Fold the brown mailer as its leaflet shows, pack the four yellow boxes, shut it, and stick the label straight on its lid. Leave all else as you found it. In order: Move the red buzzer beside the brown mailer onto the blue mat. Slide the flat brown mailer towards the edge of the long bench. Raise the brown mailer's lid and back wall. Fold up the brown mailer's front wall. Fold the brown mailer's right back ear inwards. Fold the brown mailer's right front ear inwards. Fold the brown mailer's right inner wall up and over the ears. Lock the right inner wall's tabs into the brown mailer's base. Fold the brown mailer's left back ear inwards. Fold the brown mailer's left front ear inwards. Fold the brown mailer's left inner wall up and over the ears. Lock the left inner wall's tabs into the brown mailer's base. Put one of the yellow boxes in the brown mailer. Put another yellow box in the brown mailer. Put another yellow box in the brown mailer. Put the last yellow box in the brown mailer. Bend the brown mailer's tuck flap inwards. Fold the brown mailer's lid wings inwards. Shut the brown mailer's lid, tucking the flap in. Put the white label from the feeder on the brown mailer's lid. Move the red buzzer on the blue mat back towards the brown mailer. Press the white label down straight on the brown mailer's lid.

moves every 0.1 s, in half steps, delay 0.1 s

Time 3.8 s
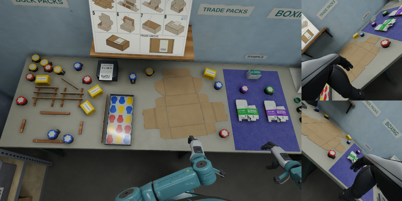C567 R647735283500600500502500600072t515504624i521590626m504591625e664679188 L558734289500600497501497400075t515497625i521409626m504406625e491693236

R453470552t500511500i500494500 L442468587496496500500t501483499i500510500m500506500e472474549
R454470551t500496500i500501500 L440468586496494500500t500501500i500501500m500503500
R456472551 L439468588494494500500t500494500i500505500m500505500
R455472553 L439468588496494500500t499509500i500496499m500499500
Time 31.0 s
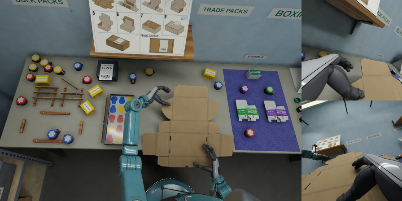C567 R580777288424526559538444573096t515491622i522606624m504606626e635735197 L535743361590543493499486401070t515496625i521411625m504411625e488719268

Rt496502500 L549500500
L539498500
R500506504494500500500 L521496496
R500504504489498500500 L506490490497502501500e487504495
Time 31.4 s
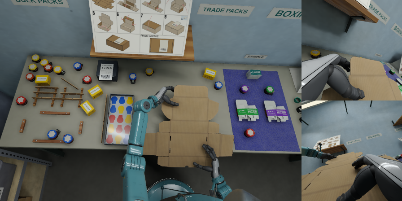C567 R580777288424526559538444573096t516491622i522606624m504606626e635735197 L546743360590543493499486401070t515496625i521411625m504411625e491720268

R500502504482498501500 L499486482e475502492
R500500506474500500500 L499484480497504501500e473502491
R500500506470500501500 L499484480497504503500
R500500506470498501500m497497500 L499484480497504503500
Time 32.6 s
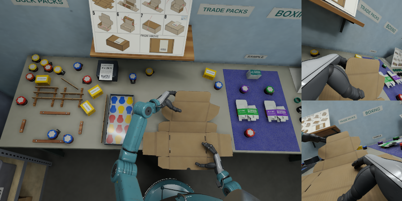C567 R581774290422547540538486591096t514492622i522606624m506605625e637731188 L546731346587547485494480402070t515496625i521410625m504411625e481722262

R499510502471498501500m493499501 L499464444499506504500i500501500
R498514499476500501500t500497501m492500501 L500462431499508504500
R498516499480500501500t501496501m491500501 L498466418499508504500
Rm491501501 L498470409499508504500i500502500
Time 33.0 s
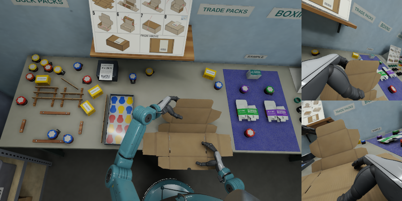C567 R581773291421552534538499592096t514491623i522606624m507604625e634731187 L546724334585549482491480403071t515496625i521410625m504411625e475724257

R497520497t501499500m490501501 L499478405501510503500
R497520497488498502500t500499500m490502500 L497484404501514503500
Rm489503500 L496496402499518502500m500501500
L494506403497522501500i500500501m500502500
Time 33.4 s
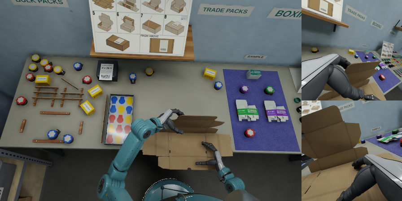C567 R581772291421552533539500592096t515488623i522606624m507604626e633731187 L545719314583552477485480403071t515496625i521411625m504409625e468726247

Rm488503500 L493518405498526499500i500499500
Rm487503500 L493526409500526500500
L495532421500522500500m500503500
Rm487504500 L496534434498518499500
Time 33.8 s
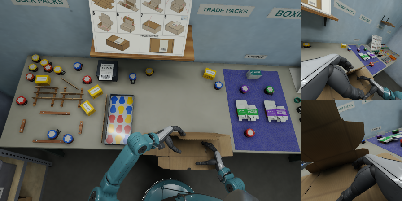C567 R581772291421552533539500592096t515488623i522606624m506604625e633731187 L543722292577552464470480407071t515496625i521411625m504410625e460726235

Rm487504500 L498538445498514499500
L498540450500512500500
Rm487505499 L498542452500512500500
R499524497m486505499 L498542452497510501500
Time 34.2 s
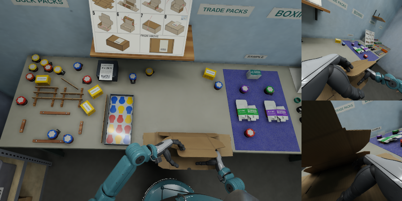C567 R581772291421552533539500592096t515488623i522606624m505605626e633731187 L542729279573552456460480411070t515496625i521411625m504411625e457725224

L498536461497508501500
Rm486505499 L499528470500508500500e499498470
Rm486505499 L500516483
Rm486506499
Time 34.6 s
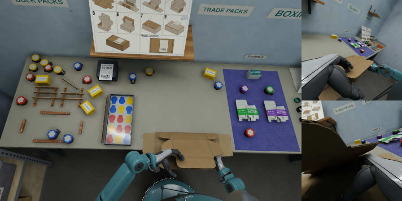C567 R581772291421552533538500592096t515488623i522606624m505605626e633731187 L542737270570552451454480413070t515496625i521411625m504411625e455724215

L501502503m499501500
Rm486506498
Lm499500500
Rm486507498
hold
L500502506
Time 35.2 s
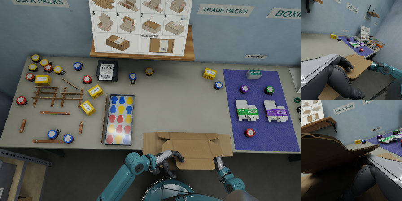C567 R580772291421552533538500592096t515488623i522606624m504606625e633731187 L542737269570552450454480414070t515496625i521411625m504411625e455724214

hold
Rm485507499 Lm500499500
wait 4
Rm485508498
Lm500499500
hold
hold
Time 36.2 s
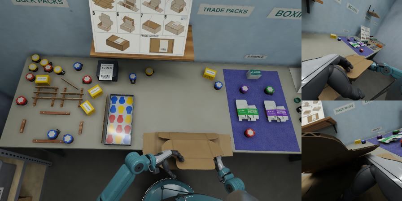C567 R580772291421552533538499592096t515488623i522606624m504606625e633731187 L541737269570552450454480414070t515496625i521411625m504410625e455724215

hold
hold
Rm485509498
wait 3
Rm485509497
L502500505
L501492513
L502480527497498501500
L502462548497492501500
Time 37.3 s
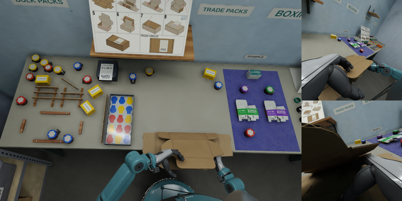C567 R580772290421552533538499592096t515488623i522606624m504606625e633731187 L542736271570552450454480414070t515496625i521411625m504410625e455724216

L503448568500488500500m500501501
L505444584500482500500
L508448594500478500500m500501500
L507456600500474500500
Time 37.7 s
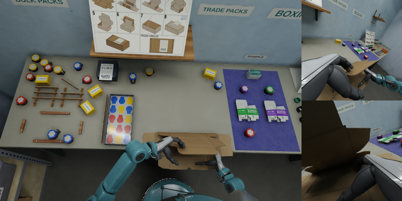C567 R580772290421552533538499592096t515488623i522606624m504607625e633731187 L543725285574552458463479410070t515496625i521411625m504411626e457725228

L508466604500474500500
L507480606500476500500
L506490608501478498500e542502558
R503524499 L505502605499480497500
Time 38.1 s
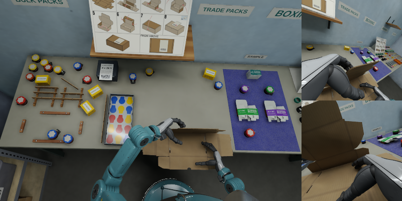C567 R580772291421552533538499592096t515488623i522606624m504608625e633731187 L544719307581552471479479404070t515496625i521411625m504411625e464725243

Rm486507499 L506512599499484497500
Rm486506499 L505522595501488498500
R503522499t500503501i500493501m493500500 L497526587501492496500
R503510499t500505501i500490501m498494500 L465522566501494498500
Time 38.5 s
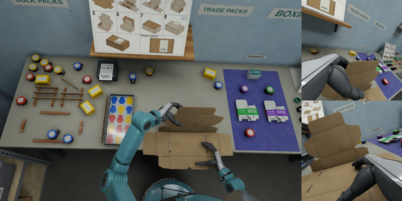C567 R580772290421552533538499592096t515488623i522605624m504608625e633731187 L546721327584550479488479403070t515496625i521411625m504411625e472724254

R500492500487498501500m499494500 L431514539t500498500i500504500m500503500
R497464501491494496500t500505501i500493501m498494501 L406502508506498502500t500496500i500506500m500505500
R496442505497488490500t500506500i500493500m499494500 L404492477512502507500t500496500i500506500m500505500
R494454509504482484500t500506500m500495500 L421484449520506514500t500496500i500504500m500504500
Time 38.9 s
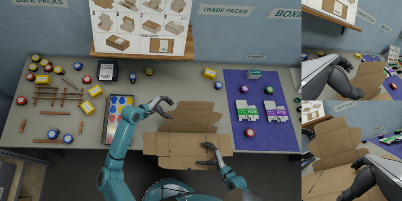C567 R580768291421555528535502594089t515494624i521594625m504602625e633731186 L531723334584550482490481402064t515493625i521415625m504415625e468722255

R493476512506476479500i500496500m501495500 L444480430527508519500t500496500m500503500
R492490514508472475500t500505500i500494500m500494500 L459482419530508521500t500501500m500501500
R492492514510472476500t500506500i500494500m500495500 L467488416531508519500t500494500i500505500m500503500
R492494514510472476500i500495500m500495500 L484504410531506519500t500499500i500501500m500501500e471504400
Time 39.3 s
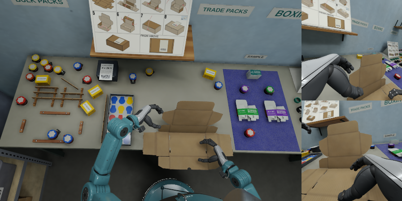C567 R579763293427566518518493598075t515501624i521586625m504595625e639732193 L519720320576564490487500401058t515491625i521418625m504418625e455720241

R492494514510472476500t500505500i500495500m500495500 L505524407532502517500t500495500i500503500m500502500
R492494514510472474500t500505500i500495500m500495500 L525544411529498514500t500500499i500498500m500499500
R490496513510472474500t500505500i500495500m500495500 L540558417526496510500t500501500
R490494513510472476500t500505500i500495500m500495500 L547566420525494508500t500501500
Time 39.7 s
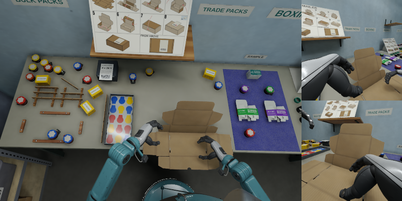C567 R578762295438578509496485599062t515507624i521580625m504589625e647732204 L520726301568573505485520403053t515487624i521420625m504419626e452722218

R490494513508472475500t500505500i500495500m500495500 L549566420525494508500
R490494513509472473500t500505500i500495500m500495500 L550566419524492510500
R490494513510472474500t500504500i500495500m500495500 L549566420522492509500
R491494512510472476500t500504500i500495500m500495500 L550568423525492508500
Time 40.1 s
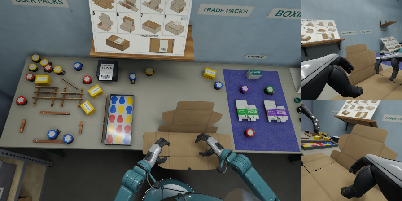C567 R576761298452588503472481594050t515513624i521573625m504583625e652731217 L530740285562575523489537408055t515488624i521419625m504418626e464724191

R491496512510472476500t500504500i500495500m500495500 L552570428527492509500
R490496513510472476500t500504500i500495500m500495500 L560570442529492507500
R488496513508472475500t500504500i500495500m500495500 L566570459532490506500
R488494513509472473500t500504500i500495500m500495500 L566566475535488505500
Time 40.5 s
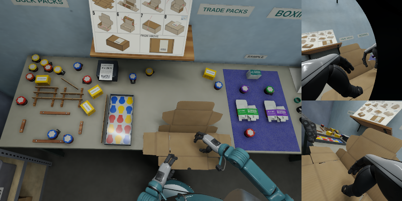C567 R575760301468595502451482585039t515517624i521567625m504577625e654729228 L541754272556572541492555417055t515488624i521419625m504418626e475718173

R489494511510472474500t500504500i500495500m500495500 L562556486533490504500
R489494511510472476500t500504500i500495500m500495500 L548540493525492501500
R489496511510472476500t500505500i500495500m500495500 L529526497515496500500
R489496511510472476500t500505500i500495500m500495500 L513512499506498500500
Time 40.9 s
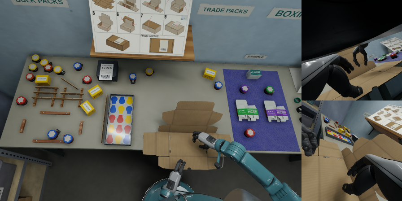C567 R573759303486599504432488572028t515522624i521561625m504571625e654727239 L553764270551562559496571430055t515488624i521419625m504418626e486722173

R489496511508472475500t500505500i500495500m500495500
R489498511509472473500t500505500i500495500m500495500
R489504511510472476500t500505500i500494500m500495500
R493524508508478480500t500505500i500495500m500495500
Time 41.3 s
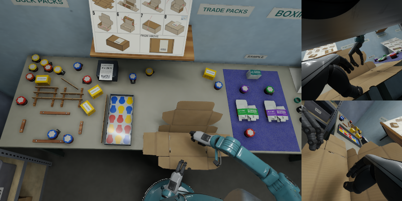C567 R572759306504599509417498556016t515528624i521555626m504564625e651724249 L554765270551561561496572431055t515488624i521419625m504418626e488723174

R496540505506484485500t500505500m500495500
R497544501503492493500t500505500m500495500
R497536501t500505500m500495500
R500522500t500505500m500495500
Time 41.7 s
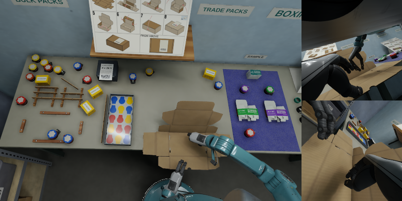C567 R571767307512598514412504547005t516534624i521551626m504558625e648723252 L554765270551561560496572430055t515488624i521419625m504418626e487723174

Rt500505500m500495500
Rt499505500m500495500
R500500500t499505500m500496500
Rt500505498i500496498m500498499
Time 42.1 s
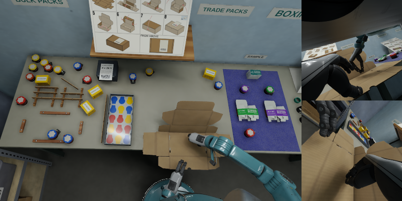C567 R571768307511598514412504547000t515539625i521551626m504552626e648724251 L554765270551561560496572430055t515488624i521419625m504418626e487723174

Rt502517493i499489495m500495497
Rt502521491i498486494m500494497
Rt502511496i498492497m500497499 L501500498
Rt501501499i500498499m500501500
Ri501498499m500501500
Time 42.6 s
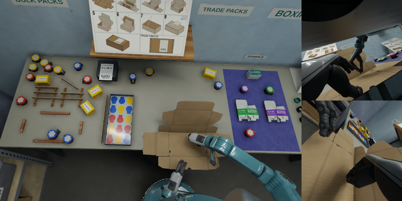C567 R571768307511598514412504547000t514543623i520551625m504549624e648724251 L554765270551561560496572430055t515488624i521419625m504418626e487723174

Rt501501499
hold
hold
R502512501 L500512500
R503524499 L499528502
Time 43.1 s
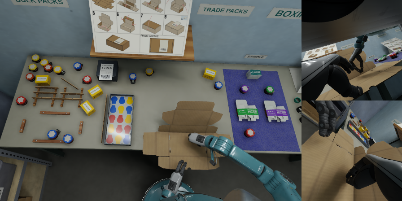C567 R571769307511598514412504547000t514541623i521551625m504550624e648724251 L554765270551561560496572430055t515488624i521419625m504418626e487723174

R501528498 L501548507
R500524500 L502558512
R500522500 L501544524
R503520499 L501522535
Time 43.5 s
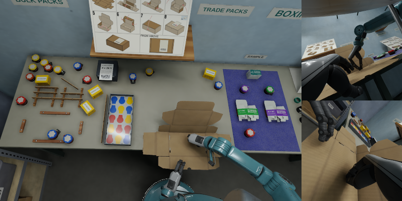C567 R571773307511598514412503547000t514541623i521549625m504550624e647725250 L554775271551561561496572431055t515488624i521419625m504418626e488726179

R503520497 L500506537
R505520498 L501500530
Rt501503499i501502501 L499486519497500501500
L500470511496500500500
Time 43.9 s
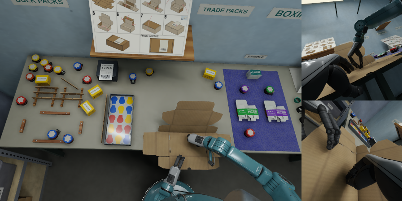C567 R571773307510598514412502547000t513539624i521547624m504550624e647725250 L554776278551561560496572430055t515488624i521419625m504418626e489730184

L501454509488500502500
L501442518482500501500
Rt501503499 L501438530476500501500
L499442545474500500500
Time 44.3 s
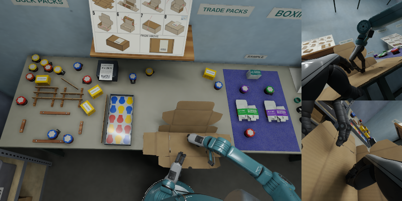C567 R571773307510598514412502547000t513539624i521547624m504550624e647725250 L554767280550568554495564424058t515492624i521419625m504418626e491727180

L501454556474500500500t501495500
L500468565474500500500t501494500e560522539
Ri501503501 L500482569482500501500t501491500e532530560
L500496571491500501500t501490500e502532570
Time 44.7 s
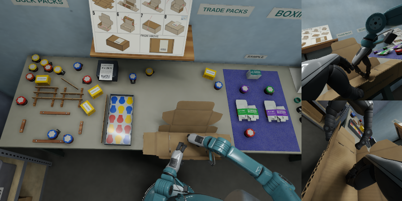C567 R571773307510598515412502547000t513539623i522547624m504550624e647725250 L554759291550577540494549413061t515494624i521419625m504418626e503729182

L499510562t501489500e487528566
L501518552500498500500t501488500e487522553
L502520539t500488500e493514538
L501520529t499489500e498508527
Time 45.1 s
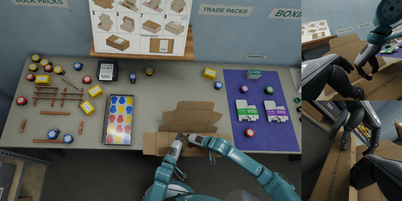C567 R571773307510598515412502548000t513539623i522547624m504550624e647725250 L554761302550578538495547412057t517490625i521419625m504418626e502735195

Rt501502499i500503501 L500514517t499490499
Lt498491499
Lt497490499
L501510507t496490499
Lt495490499
hold
